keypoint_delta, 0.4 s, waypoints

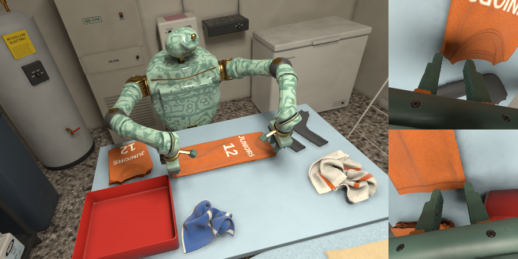R -167 711 707, -5 93 36, 12 36 -93, 31. L 256 710 782, -6 93 35, -19 -36 91, 31. Base. Camera 1584, -7 60 80, 99 12 0

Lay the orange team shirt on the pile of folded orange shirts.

R506474515529512482498504467 L499456533488513479511505468 B500500500
